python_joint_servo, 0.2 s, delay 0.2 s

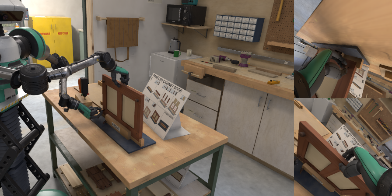R joints 81 4 -74 68 70 -55 5, 548 173 280, 8 11 -99, 54 83 14, 12, tips 21 45 119, 23 73 125, 3 70 124, -10 40 66, -21 39 60. L joints 17 59 -71 121 -36 -72 -19, 400 277 69, 72 69 -2, -52 56 65, 8, tips 14 -36 124, 24 -59 125, 6 -57 125, -10 -43 56, -22 -42 51. Torso joints 379. Base. Camera 829 -1025 700, -10 93 -37, 99 13 6
right.servo_j([1.414, 0.070, -1.292, 1.184, 1.229, -0.965, 0.088])
right.gripper.move(0.012)
right.move_thumb(0.021, 0.045, 0.119)
right.move_index(0.023, 0.073, 0.125)
right.move_middle(0.003, 0.070, 0.124)
right.move_ring(-0.010, 0.040, 0.066)
right.move_little(-0.021, 0.039, 0.060)
left.servo_j([0.292, 1.036, -1.234, 2.103, -0.629, -1.262, -0.327])
left.gripper.move(0.008)
left.move_thumb(0.014, -0.036, 0.124)
left.move_index(0.024, -0.059, 0.125)
left.move_middle(0.006, -0.057, 0.125)
left.move_ring(-0.010, -0.043, 0.056)
left.move_little(-0.022, -0.042, 0.051)
torso.move(0.379)
base.move(0.000, 0.000, 0.000)

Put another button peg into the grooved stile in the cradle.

right.servo_j([1.414, 0.069, -1.292, 1.183, 1.229, -0.966, 0.089])
right.gripper.move(0.000)
right.move_thumb(0.022, 0.071, 0.102)
right.move_index(0.021, 0.050, 0.118)
right.move_middle(0.004, 0.051, 0.116)
right.move_little(-0.021, 0.039, 0.059)
left.servo_j([0.296, 1.049, -1.228, 2.101, -0.619, -1.243, -0.324])
left.gripper.move(0.000)
left.move_thumb(0.016, -0.044, 0.121)
left.move_index(0.023, -0.054, 0.123)
left.move_middle(0.006, -0.055, 0.124)
left.move_ring(-0.011, -0.042, 0.056)
